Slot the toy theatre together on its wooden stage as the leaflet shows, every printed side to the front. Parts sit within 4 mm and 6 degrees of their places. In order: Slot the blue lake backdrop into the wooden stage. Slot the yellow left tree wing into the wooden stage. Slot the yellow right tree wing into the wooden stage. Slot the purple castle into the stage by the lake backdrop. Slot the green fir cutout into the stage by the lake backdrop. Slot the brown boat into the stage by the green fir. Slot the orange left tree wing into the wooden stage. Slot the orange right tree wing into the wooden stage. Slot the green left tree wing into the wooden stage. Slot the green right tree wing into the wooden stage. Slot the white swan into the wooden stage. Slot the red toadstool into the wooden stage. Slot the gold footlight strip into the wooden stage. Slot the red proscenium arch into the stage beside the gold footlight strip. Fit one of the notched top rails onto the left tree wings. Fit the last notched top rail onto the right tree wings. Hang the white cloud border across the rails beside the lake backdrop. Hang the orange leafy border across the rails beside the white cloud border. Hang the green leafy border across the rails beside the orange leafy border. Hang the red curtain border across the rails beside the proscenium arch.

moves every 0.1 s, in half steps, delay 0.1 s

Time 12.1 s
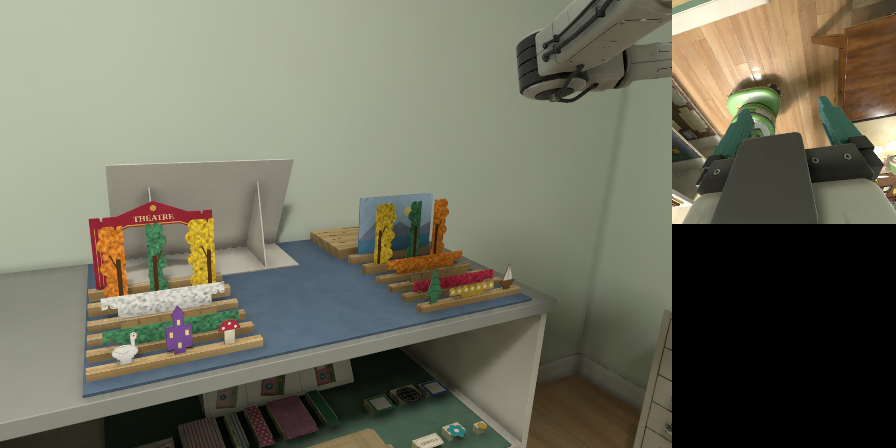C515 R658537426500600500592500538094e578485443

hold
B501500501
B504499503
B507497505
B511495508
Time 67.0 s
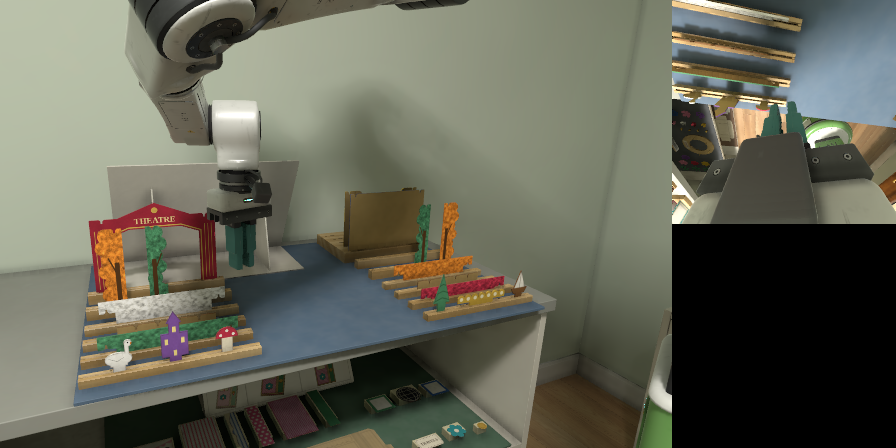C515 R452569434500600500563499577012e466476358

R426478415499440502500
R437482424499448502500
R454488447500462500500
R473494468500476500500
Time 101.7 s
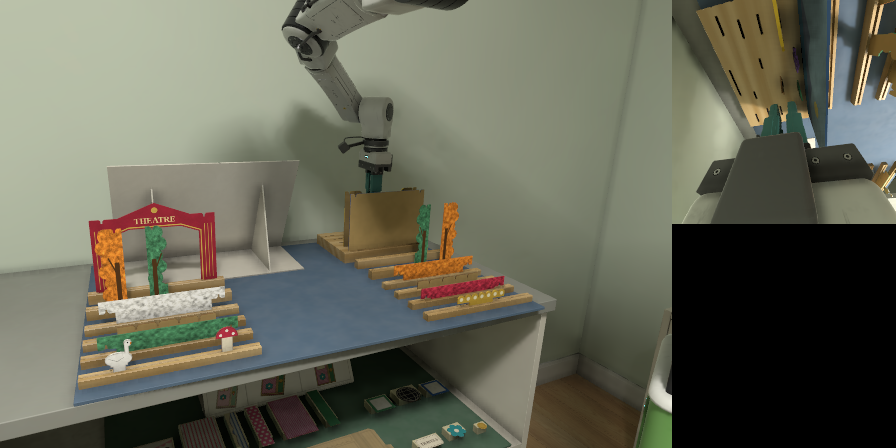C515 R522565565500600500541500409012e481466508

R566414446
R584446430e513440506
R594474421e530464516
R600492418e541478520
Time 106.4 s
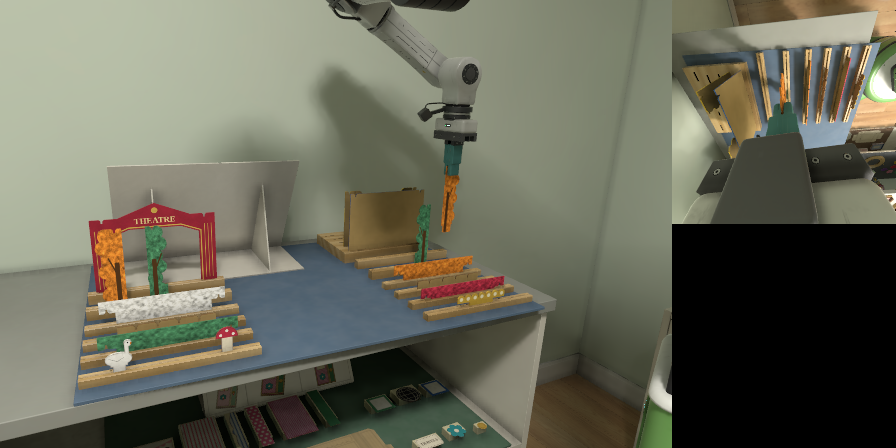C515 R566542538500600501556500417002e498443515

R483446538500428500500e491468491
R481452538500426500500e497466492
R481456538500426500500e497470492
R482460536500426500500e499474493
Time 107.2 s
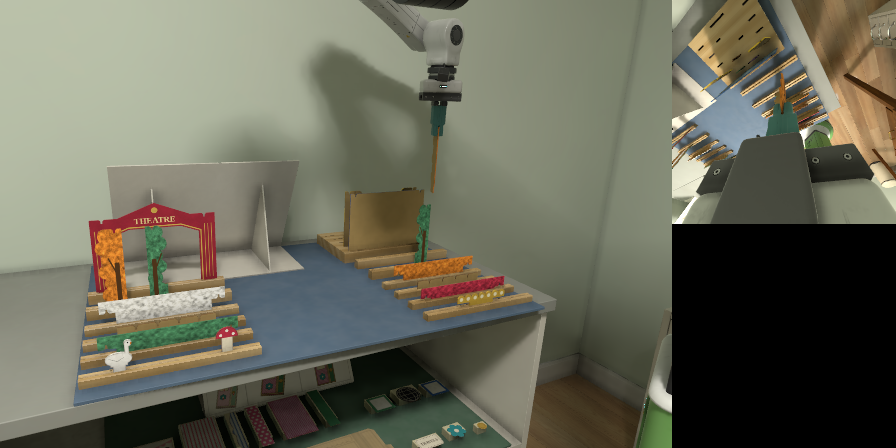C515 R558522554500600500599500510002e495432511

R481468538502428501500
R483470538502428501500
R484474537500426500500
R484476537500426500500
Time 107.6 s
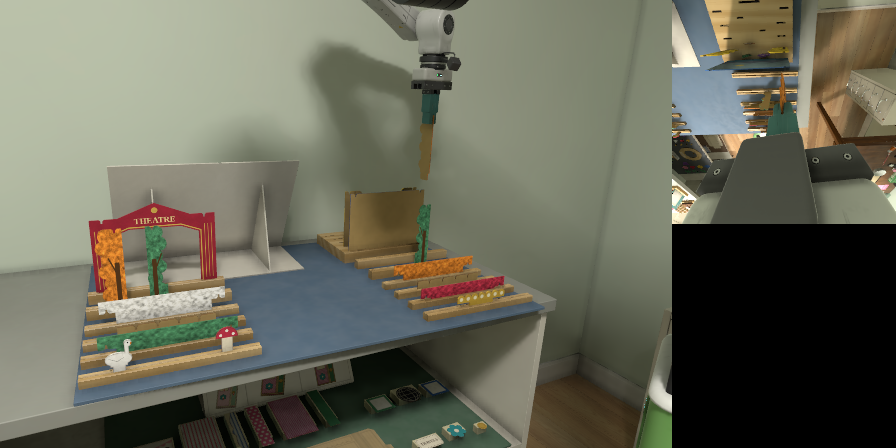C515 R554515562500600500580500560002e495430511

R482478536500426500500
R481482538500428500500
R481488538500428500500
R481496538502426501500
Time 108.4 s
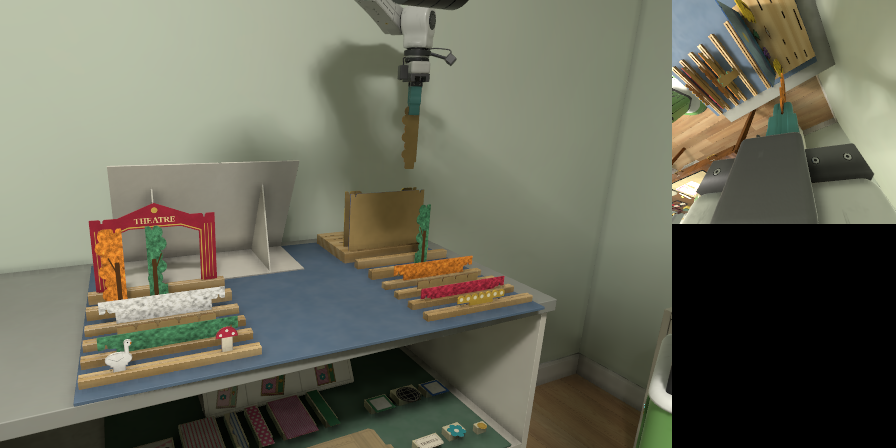C515 R547512578500600500484500599002e499434513

R491604516502466501500
R498618505e512572512
R500624500e517572510
R500616500501500498500e517568505
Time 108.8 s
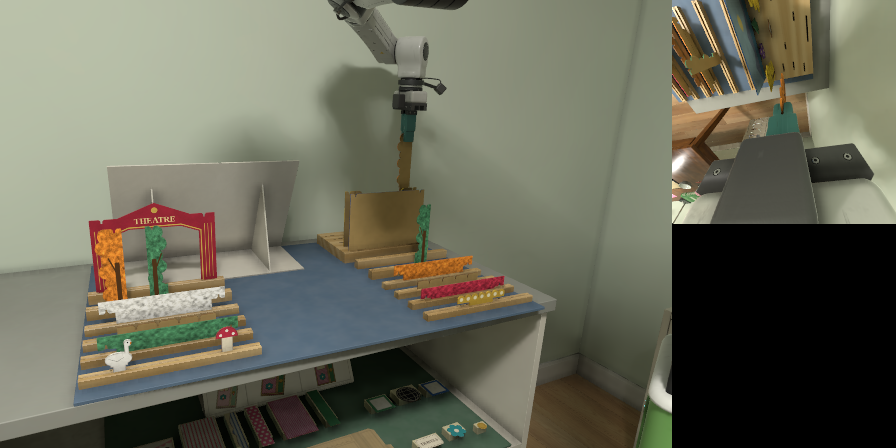C515 R545533582500600500459500591002e502448516

R500588500e514558504
R500558500502500501500
R501532498
R500516500
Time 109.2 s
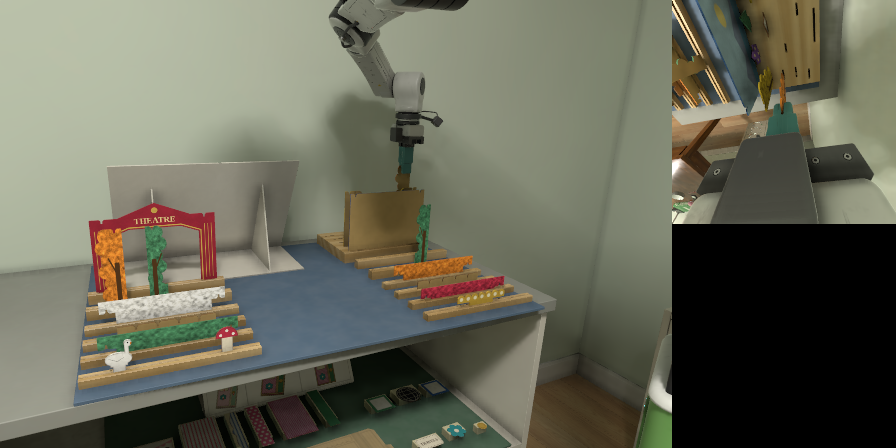C515 R545552582500600500458500591002e505461517

hold
hold
hold
hold
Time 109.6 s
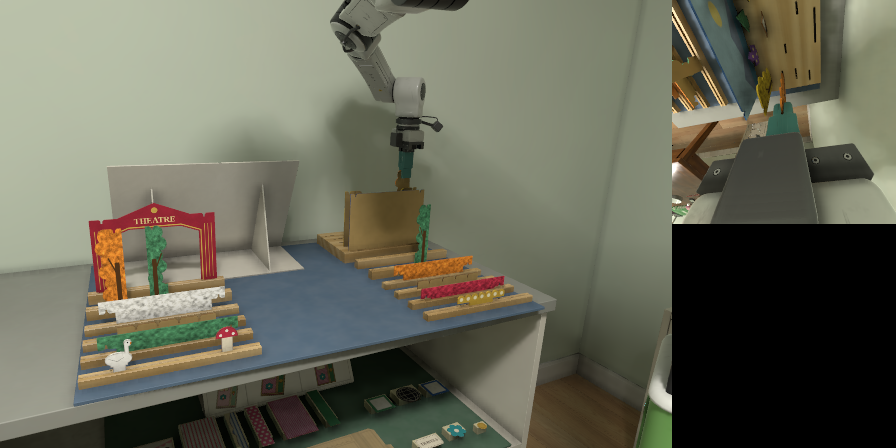C515 R545555582500600500458500591002e505462517

hold
R500512500
R500526500498500499500e502530495
R501530498e505536498
R500524500
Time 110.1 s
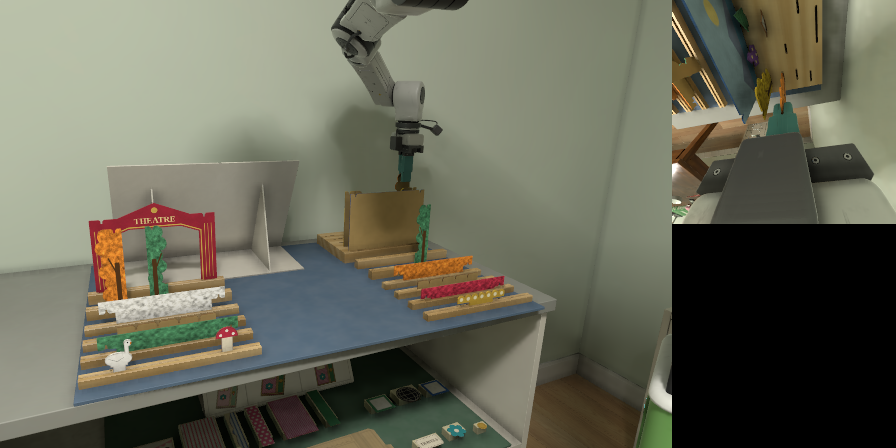C515 R545558582501600500458501591002e506465517

R500522500
R500524500
R501524498
R501524498
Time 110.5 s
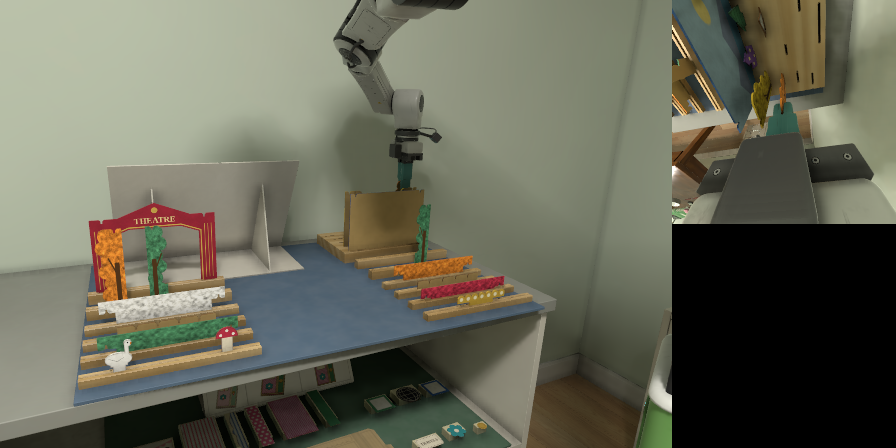C515 R545564582501600500458501591002e508471517

hold
R500504500
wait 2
R501500498500500500510
hold
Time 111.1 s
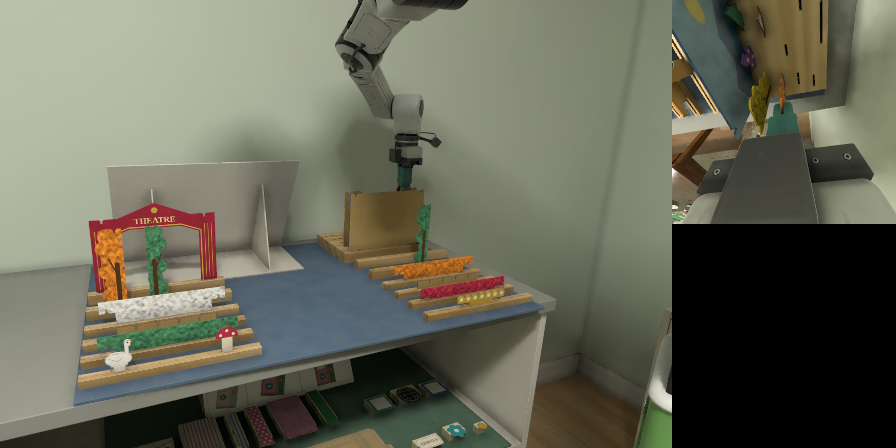C515 R545566582500600500458500591002e508472516

hold
hold
hold
hold
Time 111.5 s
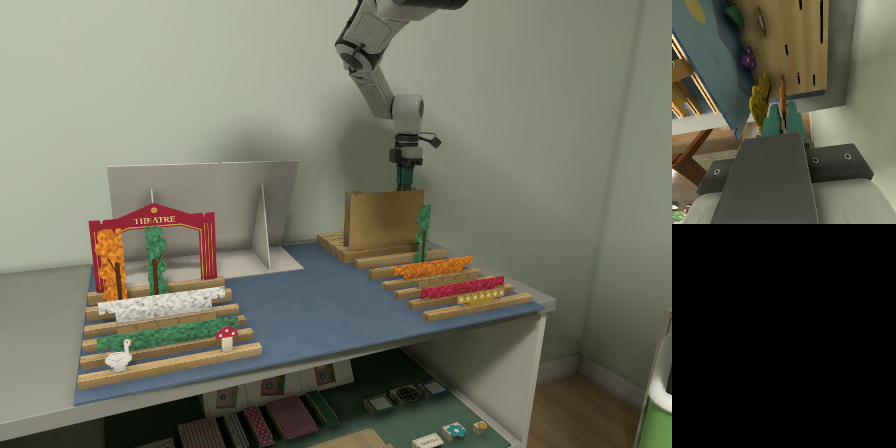C515 R545566582500600500458500591012e508472516

hold
hold
hold
hold
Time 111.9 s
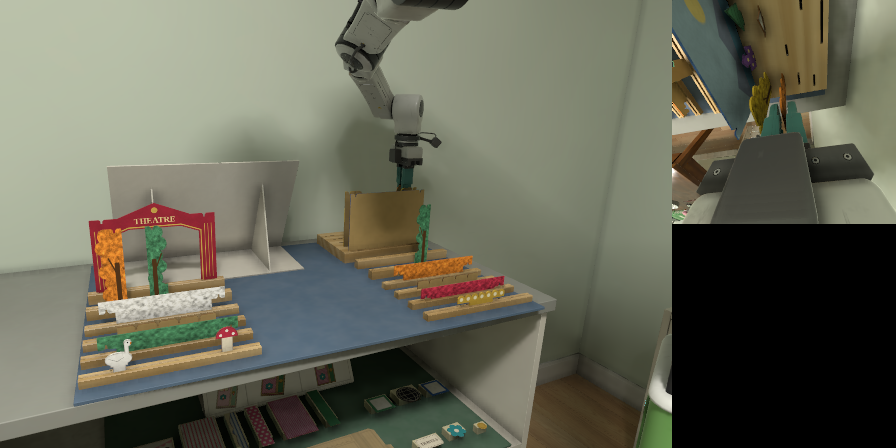C515 R545566582501600500458501591012e508472516

Re495514496
Re491526491
R500500500e492528492
Re494526493
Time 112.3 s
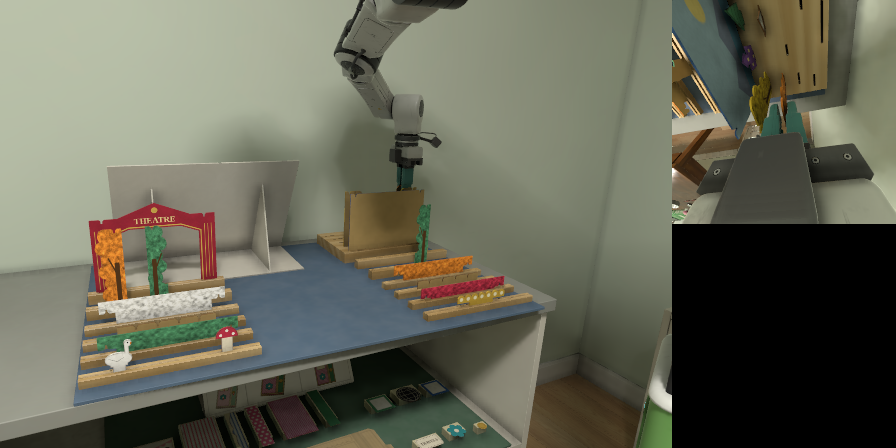C515 R545566582501600500458501591012e507476515

Re493524490
Re495526491
Re498528490
Re498528490
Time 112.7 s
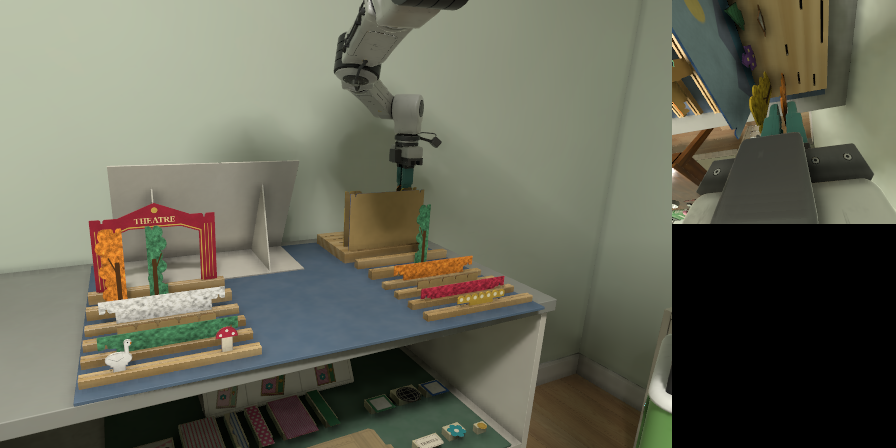C515 R545566582501600500458501591012e506480514

Re499528488
Re500528489
R500490500e499518493
R500468500e489504495
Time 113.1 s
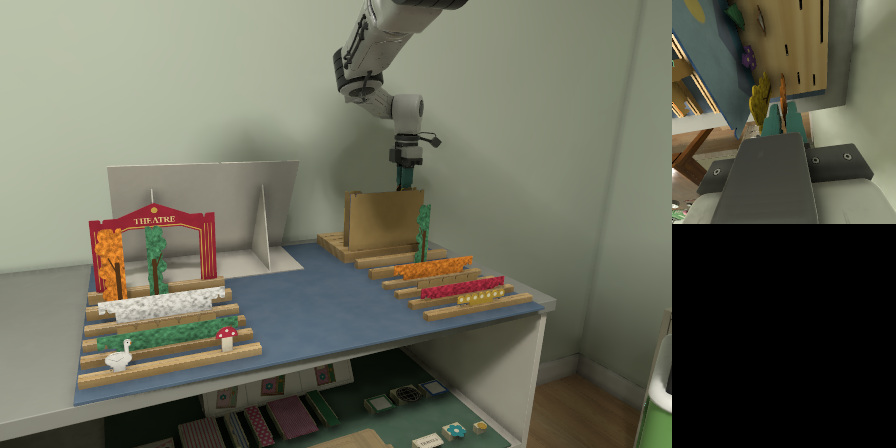C515 R545566582501600500458501591012e506486512

R500440500
R500416500
R494408495500502500500
R479422482500510500500
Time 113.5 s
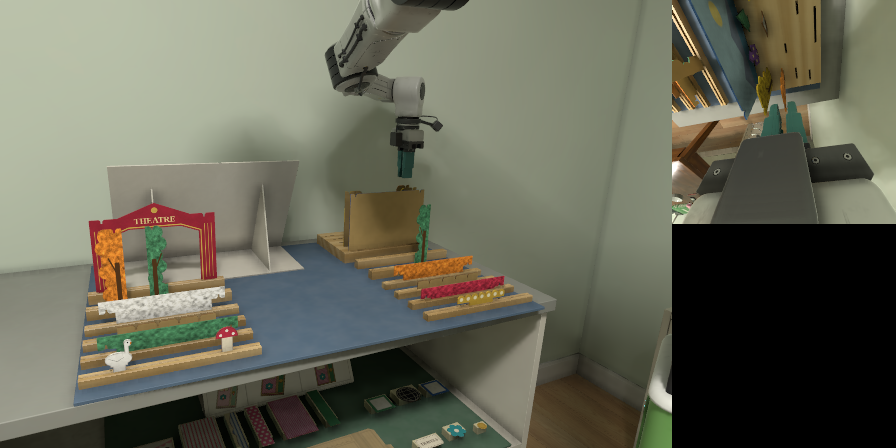C515 R545552582501600500458500591012e502484512

R455440463499522502500e429478482
R427458442498534504500e404486464
R408470426498542504500e390494447
R400482419497546503500e392500437
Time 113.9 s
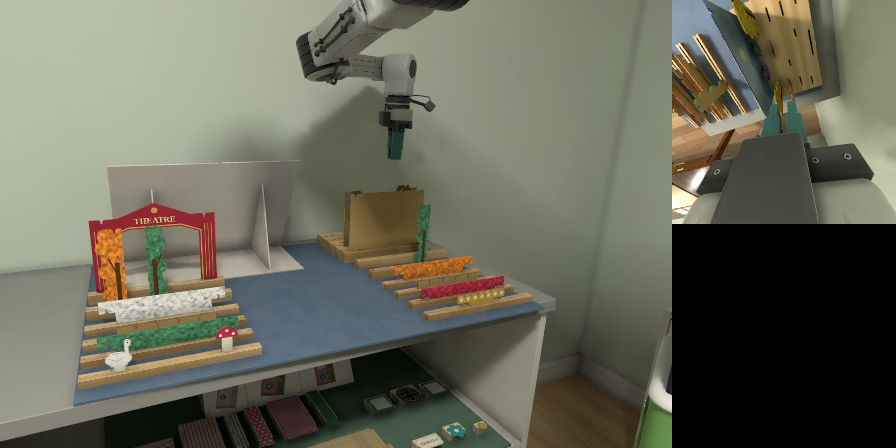C515 R530539571499600501480499598012e481479505

R399492416497548503500e396500428
R399498418498550504500e403498422
R399500418498550504500e410498416
R399504418498548504500e415494410
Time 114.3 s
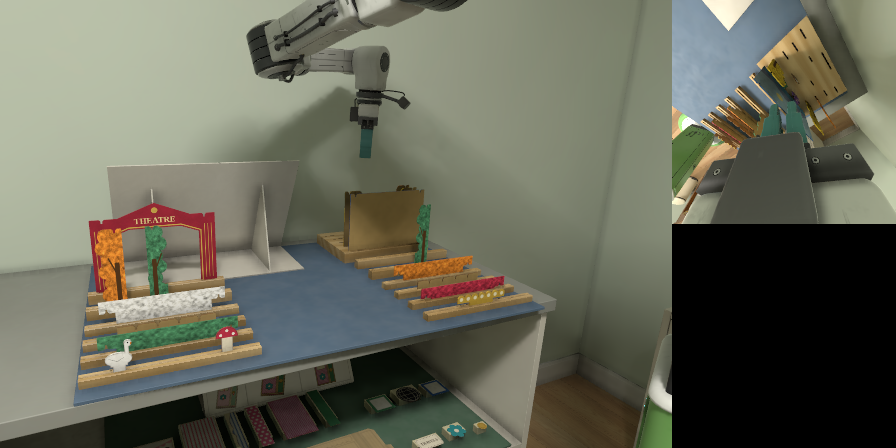C515 R512538556497600501511499599012e465479493

R399506418498548504500e422494404
R399506418499548502500e428492396
R400510419499548502500e435490390
R400510419501548503500
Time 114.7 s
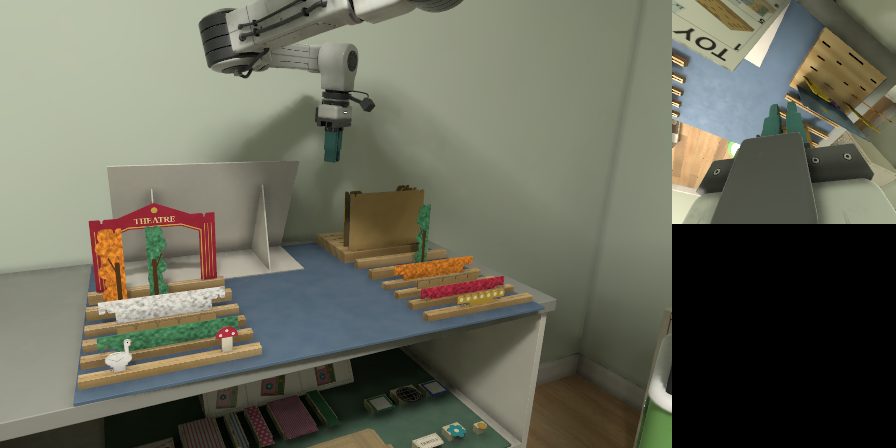C515 R488540536495600503549500587012e444477466

R401510421501548503500
R400510420501548503500e462488383
R400512420501548503500e470482381
R401512421501548503500e478482381
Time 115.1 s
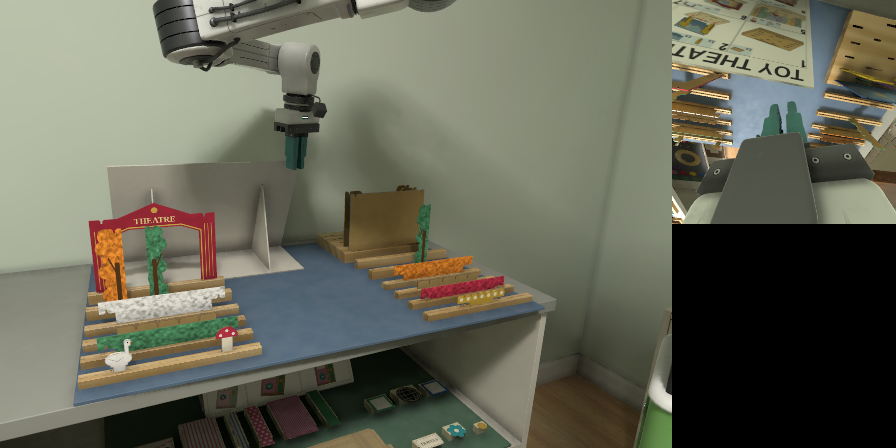C515 R469542522495600506573499568012e437476447

R402512419501548503500e488486383
R402512419501548503500e496484386
R402512419502548501500e504488392
R401512421504548502500e511490397
